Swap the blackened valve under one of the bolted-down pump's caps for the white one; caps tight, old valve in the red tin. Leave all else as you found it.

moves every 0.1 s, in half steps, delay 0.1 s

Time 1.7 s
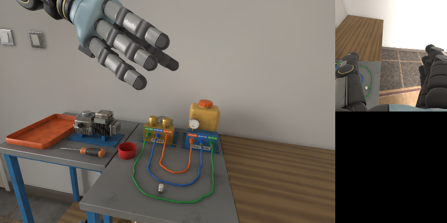C520 R495503332587543476478489403152t500408676i530590678m500590678r470590678e369379332

hold
Ri500503499r500503499
Ri500513494r500513494
Ri500520490r500520490
Ri500528483r500528482
Ri500522485r500522485
Ri500512490r500515489
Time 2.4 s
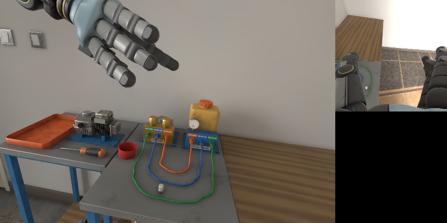C520 R495503332587543476478489403152t500407676i530618663m500590678r470618663e369379332

Ri500506494r500507494
Ri500504496
hold
R502504509498494504500t500504500m500497500
R504510525495486509500t500507500m500493500
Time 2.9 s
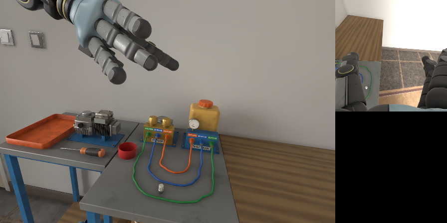C520 R495503333587544477480489403152t500408676i530620661m500589678r470621660e369379332

R509522549489476519500t500510500i500504496m500490500
R514532571483464527500t500511500m500490500
R516540587479454528500t500510499m500490499
R517542594474448526500t500508499m500490499
R515544596471446521500t500506499m500489499
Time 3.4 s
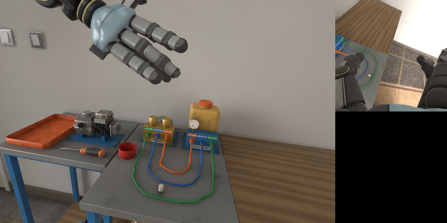C520 R499512352581559496517472405126t500423676i530620661m500573678r470621660e373381336

R515546598470446517500t500506500m500489500
R513546600469444512500t500507500m500489500
R511546599466444509500t500508500m500489500
R509546598467444506500t500508500m500489500
R508546599470442504500t500509500m500489500
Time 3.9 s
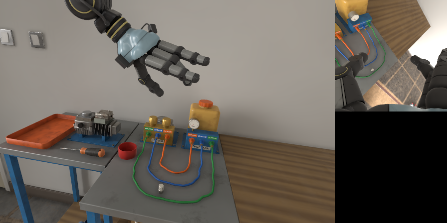C520 R502524378570570514561451438101t500432676i530620662m500557678r470621660e383388346

R507546597470442501500t500509500m500488501
R507546595470442501500t500509500m500488500
R504546597468442505500t500509500m500488500
R507544592466444509500t500509500m500488500
R509542588467446514500t500509500m500495500
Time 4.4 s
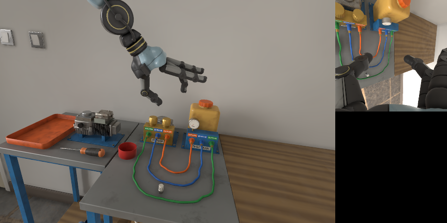C520 R504537404556579526582444493072t500444676i530619662m500539678r470621660e396397352

R509542585467448516500t500509500m500495500
R510540582468448518500t500510500m500496500
R511540581469448522500t500511500
R513538577469450525500t500512500
R513536574469452525500t500503499m500495499
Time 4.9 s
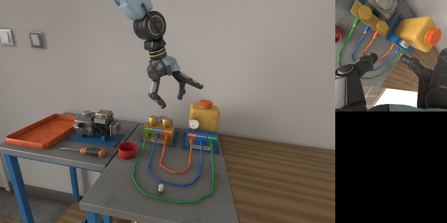C520 R506548426528594519581466548052t500458676i530619662m500533678r470621660e414412357

R510534569472456525500t500501500m500499500
R509532562473460524500t500502500m500501500
R510528554478464523500t500505500
R507522543484472518500
R504514530487482513500t500507499i500504496m500489498r500503498
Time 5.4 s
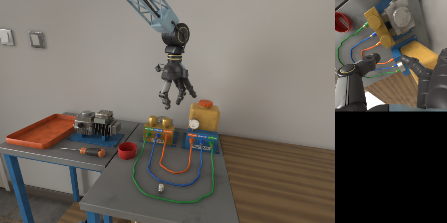C520 R508556441503600503562496578047t500463676i530619662m500533678r470621660e428438368

R500506516494490505500t500514496i500501500m500477493r500499501
Rt500502500i500505495m500498500r500503497
Rt500497501i500505496m500510502
Rt500494502i500505496m500515504
Rr500504496
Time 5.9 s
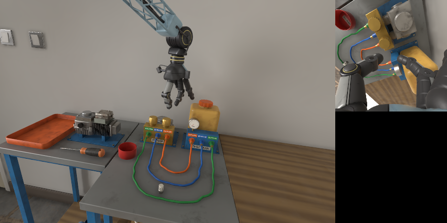C520 R508557443500600500559500581041t500466676i530624658m500530678r470621660e430443371

hold
R489504496
R476512489500498500500i500501499
R469522487
R473530489500498500500
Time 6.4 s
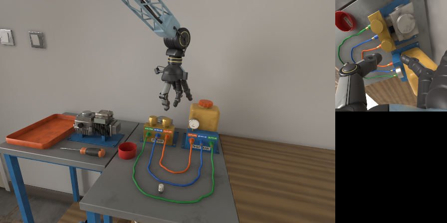C520 R504559441501600500558500581044t500465676i530623658m500533678r470621660e428440370

R482534494
R493534498
R499530498
R500530500
R500530500
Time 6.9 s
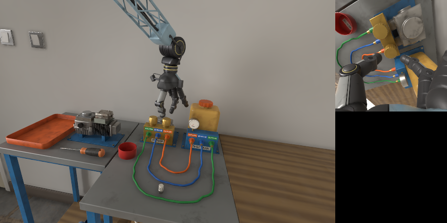C520 R502568440500600500558500582044t500465676i530623658m500533678r470621660e429442371

R500532500
R500530500
R500528500
R499520498
hold
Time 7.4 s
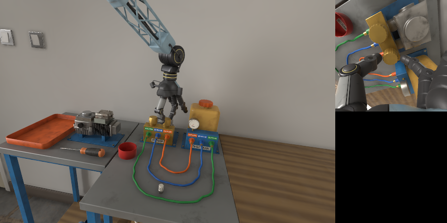C520 R502575440500600500558500582044t500465676i530623658m500533678r470621660e430445372

hold
hold
Rt500501500m500499500r500504497
Rt500504500m500496500
Rt500505500m500495500
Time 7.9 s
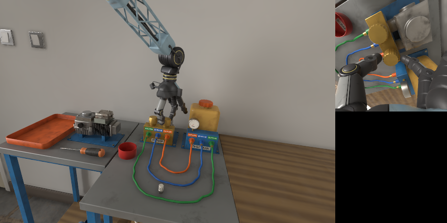C520 R502576440500600500558500582042t500466676i530623658m500532678r470623658e430446372

Rt500505500m500495500
Rt500500501m500495500
Rt500506498i500501499m500491497r500499501
Rt500516495i500497502m500477492r500494505
Rt500525490i500494505m500465484r500493506
R500498500500498500500t500526490i500492507m500463483r500493506
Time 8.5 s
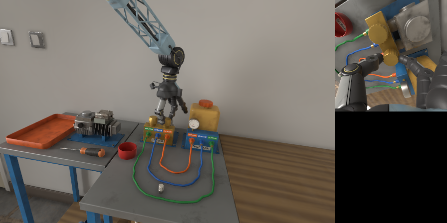C520 R502576440500600500558500582033t500470675i530618663m500527677r470620661e430446372

R500498500500492500500t500526490i500493505m500463483r500492506
R501498502500482500500i500495504r500492506
R501498502500474500500i500495503r500492506
R501498502500466500500i500494504r500492505
R500498500500462500500r500492505
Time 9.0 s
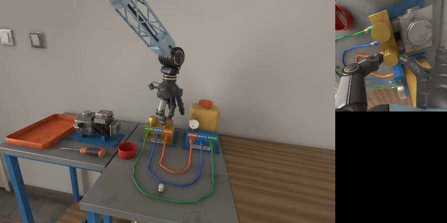C520 R502576440500600500542500591032t500470675i530608670m500526677r470609669e432446371

R500498500500460500500i500495503r500495503
R501498502500450500500r500495503
R501498502498438501500
R500498500498422501500i500498501
R500498500500410500500
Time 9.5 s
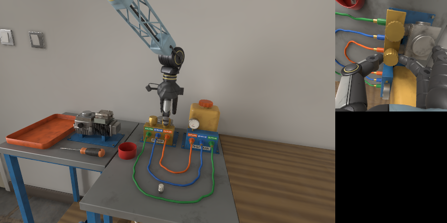C520 R502576440500600499493501600032t500470675i530603673m500526677r470602674e435447367

R500498500501406502500i500498501r500498501
R500498500500406500500
R501498502500426500500i500498501
R501498502500464500500
R501498502500490500500
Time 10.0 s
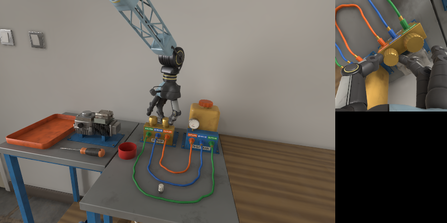C520 R502576440500600500431500573032t500470675i530601674m500526677r470600674e439449361

Ri500498501r500499500
hold
R500498500500504500500t500513496i500499500m500481494
R500496500500506500500t500499500i500501499m500499500r500501500
R500496500500508500500m500501500
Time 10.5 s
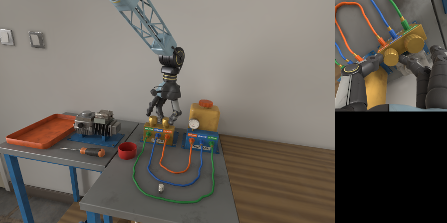C520 R502576440500600500432500573033t500470675i530599675m500527678r470599675e439449361

R500496500500508500500
R500498500500520500500t500500499i500501500
R500498500500544500500t500499500m500500499e493496508
R498498501499568498500t500497500m500502500
R498498501500584500500t500497500m500502500
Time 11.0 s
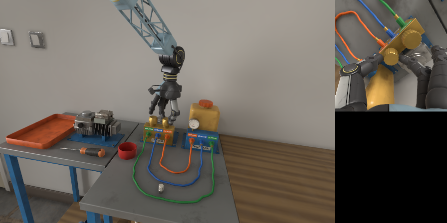C520 R502575440500600500458500591039t500468675i530601674m500530677r470600675e437448363

R498496501500592500500i500501499m500502500r500502499
R500496500500596500500t500499500i500512492m500502500r500512492
R500494500500596500500i500515490r500518488
R500496500500586500500i500516489r500517488
R500496500500570500500t500499500i500513490r500513490
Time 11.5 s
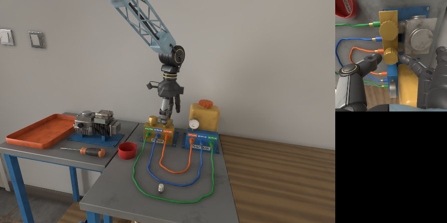C520 R502574440500600500534500594043t500465675i530612667m500532678r470613666e433446369

R502498499500542500500i500509493m500501500r500508493
R500498500500516500500i500506495
Rr500503497
hold
Rt500501500i500501499m500499500
R500502500500496500500t500504500m500496500
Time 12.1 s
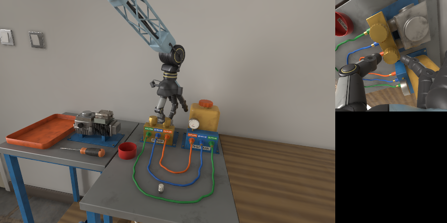C520 R502574440500600500557500582045t500465675i530624657m500533678r470624657e430445372

R497502500500494500500
R497500500500494500500t500504500m500496500
R499498498500494500500t500504500m500496500
R500500500500492500500t500504500m500496500
R500500500500486500500t500504500m500501500
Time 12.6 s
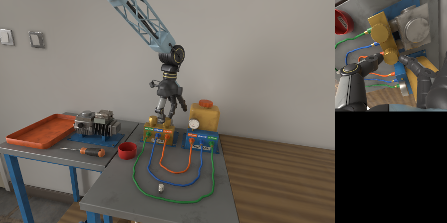C520 R502574440500600500553500585036t500469675i530625657m500529678r470624657e430445371

R500500500500458500500i500499501m500494498r500500501
R500502500500426500500t500512496i500494505m500480493r500496504
R502502499500408500500t500521492i500493506m500466486r500493506
R500502497500404500500t500525490i500492506m500464484r500493506
R499502498500404500500i500492506r500492506e526510469
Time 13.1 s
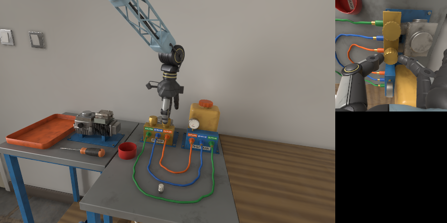C520 R502574440500600500499500600031t500471675i530619661m500525677r470620661e434446366

R502504499500406500500t500520493i500492506m500470488r500492506
R500508497498406501500t500515496i500492505m500479493r500492506
R500512497498406501500t500509498i500492505m500486496r500492505
R502512499500406500500t500505499i500493504m500491498r500495503
R502514499500406500500t500501500i500498501m500497500r500499501
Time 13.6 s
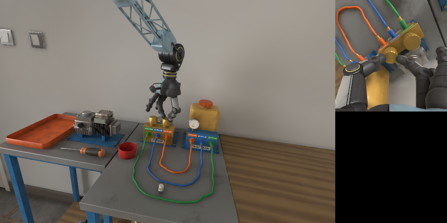C520 R502573440500600500429500570023t500475674i530608669m500522676r470610669e439448360

R500514500498408501500t500500501i500504498m500499501r500503498
R500514500498408501500i500507496r500504497
R500512500500408500500i500507496r500504497
R499512498500410500500t500501500i500504497r500504497e524524473
R499514498498410501500
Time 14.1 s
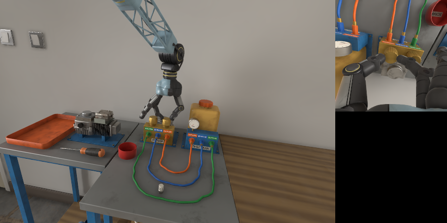C520 R502573440500600500400500492026t500474675i530612667m500524676r470611667e444451354

R499514498498412501500i500502498r500502498
R500512500500416500500
R499512498500422500500
R499512498500440503500e520530477
R497512500498468501500e517528486
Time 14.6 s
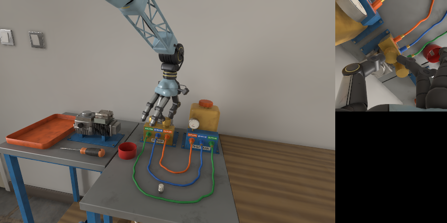C520 R502572440501600500439501420026t500474675i530615665m500523677r470614665e449457347

Re508516494
R497512500
hold
Rt500501500m500499500
R500510500500504503500t500501500m500499500
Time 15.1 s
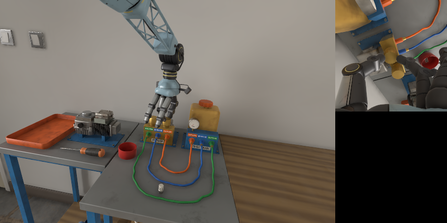C520 R502573440501600500446500416027t500473675i530615665m500523677r470614665e450458346

R501508502498508501500t500499500m500501500
R500506500500508500500
R498502501500520500500t500498500m500501500
R498498501500544500500t500498500m500501500
R498494501500568500500t500495500m500505500
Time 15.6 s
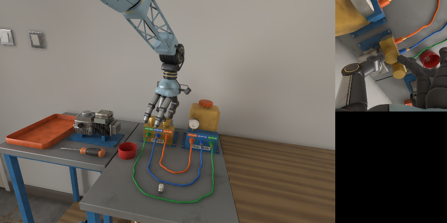C520 R502573440500600500437500423030t500472675i530615665m500525677r470614665e449457347

R497488500500582500500t500493501i500505497m500507501r500505497
R499486498500588500500t500495501i500507495m500507501r500508495
R498490501500590500500i500507494m500504501r500508494
R498496501500590500500t500498501i500505496
R500498500500590500500t500499500r500503497
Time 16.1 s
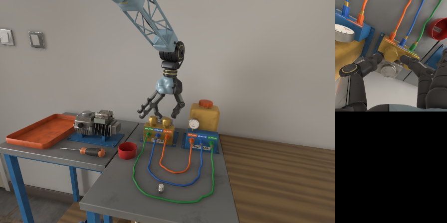C520 R502570440500600500402500481043t500466676i530621660m500532678r470622660e445452351

R500500500500590500500t500499500i500502498r500504496
R500500500500590500500e487488518
R498500501500590500500r500505496
R500502500500592500500r500503497
R498504501500592500500r500503497
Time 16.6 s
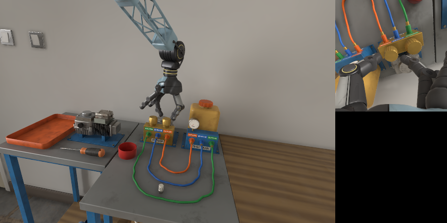C520 R502570440500600500426500567044t500465676i530624657m500533678r470623658e440447358

R498506501500594500500r500501499
R498508501500594500500
R501508502500594500500
R501508502500592500500
R500508500500590500500
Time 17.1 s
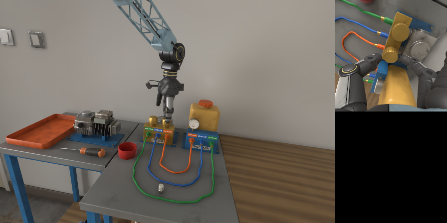C520 R502572440500600500503500600044t500465676i530624657m500533678r470625657e435446365

R499508498499582498500
R498508501499568498500
R500504500500538500500e495500504
R500502500500512500500
hold
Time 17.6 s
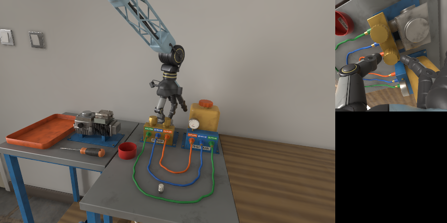C520 R502574440500600500557500582044t500465676i530624657m500533678r470625657e432446369

hold
hold
hold
R502498499500498500500t500504500m500497500
R500498500500496500500t500505500m500496500
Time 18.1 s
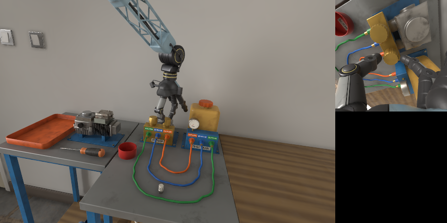C520 R502574440500600500557500582044t500465676i530624657m500533678r470625657e432446369

R500498500500494500500m500496500
R500500500500492500500t500505500m500496500
R500500500500492500500t500505500m500496500
R500500500500484500500t500501500m500500501
R500500500500454500500t500509497i500497503m500486496r500496503
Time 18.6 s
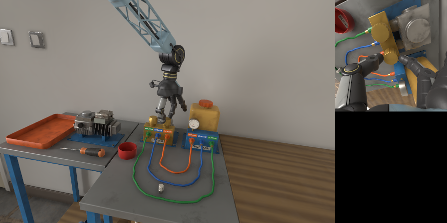C520 R502574440500600500551500586035t500470676i530624657m500529678r470625657e433446369

R500500500500424500500t500519493i500494505m500472489r500493506
R500500500500408500500t500525490i500493506m500463483r500493506
R500500497501406502500i500492506m500465485r500492506
R500502497501406502500t500524491i500492506m500465485r500492506
R500502497500404500500t500524491i500492506r500492506
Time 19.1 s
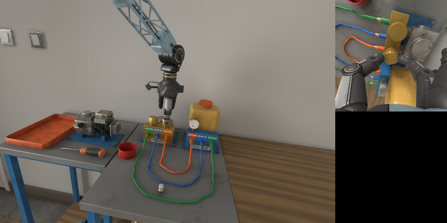C520 R502574440500600500481500598031t500472675i530616664m500526677r470616664e438447362

R500502497500406500500i500492505r500492505
R500504500500408500500t500521493i500492505m500467486r500492505
R500510497500408500500t500516495i500492505m500475491r500492505e527522473
R500514497498410501500t500508498i500492505m500483494r500492504
R502516496498410501500t500505499i500492504m500485494r500494503
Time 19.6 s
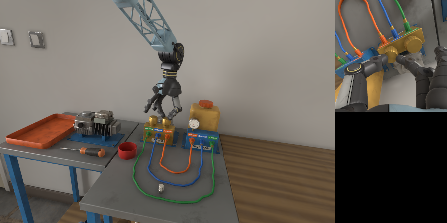C520 R502572440501600500413501549017t500481672i530604671m500521676r470604672e443450355

R500516497498410501500t500501500i500494503m500489496r500495502
R500516497500410503500t500499501i500495502m500493498r500495502
R503516497500410503500t500495502i500498501m500499500r500498501
R503516497498408501500i500503499r500502499
R502516499498408501500i500505498r500505498
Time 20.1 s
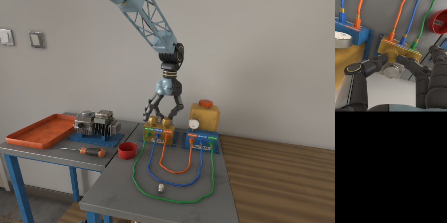C520 R502572440501600500405501468018t500481672i530597675m500522676r470597675e447454350

R503516497498410501500i500505497r500505498e521532478
R503516497498414501500i500504498r500505498e528544467
R503516497498444501500i500504498r500503498e523540474
R503516497498478501500i500504498r500503498e511524488
R502516499r500503498
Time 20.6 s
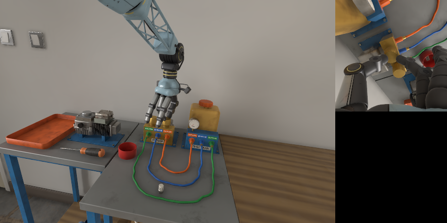C520 R502572440500600500446500416019t500481672i530605672m500522676r470604672e451461344

Ri500502498
Rt500496502
R502514499500504500500t500499501i500501500m500499500r500499500
R502512499500506500500t500499500i500499501m500501500r500499501
R502510499498508501500
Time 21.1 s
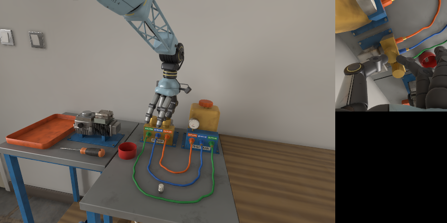C520 R502572440501600501446501416019t500481672i530607670m500523676r470606671e451460344

R502508499498510501500t500498500m500501500
R499504498498532501500m500501500
R499500498500558500500t500495501m500503500r500499500
R499494498500578500500t500488502i500506496m500508501r500505497
R499490498500588500500t500484504i500512492m500510502r500512492
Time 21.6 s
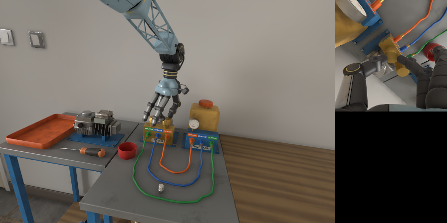C520 R502571440500600500418500442026t500477672i530606671m500526676r470606671e449457346

R498488501500590500500i500515489m500507502r500515489e487480516
R497494503500590500500t500493502i500513490m500503501r500512490
R500498500500590500500t500498501i500509493r500509493
R499500498500590500500i500505496
R498500501500590500500r500503498
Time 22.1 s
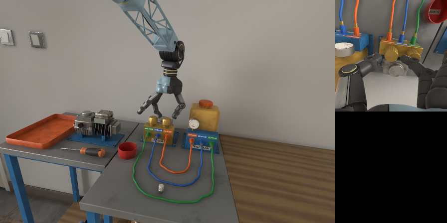C520 R502570440500600500401500514045t500465676i530623658m500533678r470623658e446453349

R500498500500590500500
R500500500500590500500i500502498
R500502500500590500500i500504496
R498504501500590500500i500504496e487492518
R498506501500592500500
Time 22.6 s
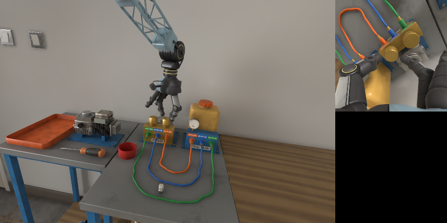C520 R502570440500600500451500587045t500465676i530622659m500533678r470624657e441448357

R500510500500592500500i500504496
R501510502500592500500
R498510501500594500500
R500508500502588499500
R500508500502578499500
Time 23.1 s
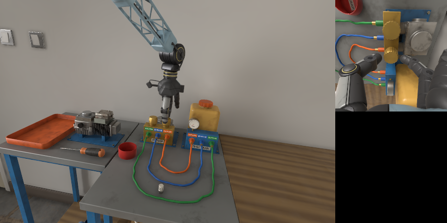C520 R502573440500600500534500594045t500465676i530622660m500533678r470624657e436447364

R500506500500556500500
R500502500500528500500
hold
hold
hold
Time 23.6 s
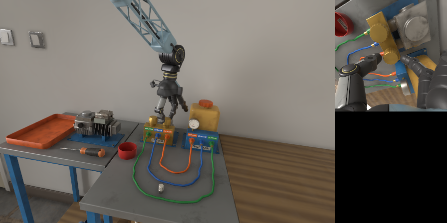C520 R502574440500600500557500582045t500465676i530622660m500533678r470624657e435446366

R498502501498494501500t500503500i500503497m500497500
R498502501498492501500t500505500m500495500
R500500500500492500500
R500498500500492500500t500505500m500495500
R500498500500492500500t500499500m500495500
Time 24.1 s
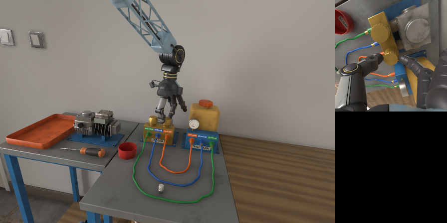C520 R502574440500600500552500585037t500469676i530621660m500529678r470624657e435447366

R500500500500486500500t500508498i500502498m500487496r500499501
R499500498500456500500t500518494i500499501m500473490r500495504
R499500498500422500500t500527490i500495504m500463483r500491507
R499500498500406500500t500525490i500493505r500492507e525512470
R499500498500406500500t500525490i500492506m500463483r500492506
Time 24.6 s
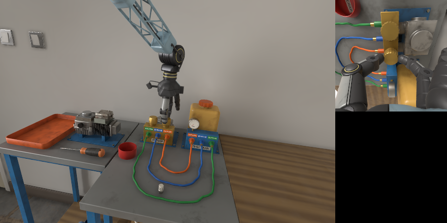C520 R502574440500600499505501600032t500471675i530616665m500526678r470617663e438448362

R502502499500408500500t500525491i500492506r500492506
R500502500500408500500t500524491i500492505m500464484r500492505
R500500500500408500500i500495503r500492505
R500502500501410502500r500493504
R500502500501410502500i500496502r500492504
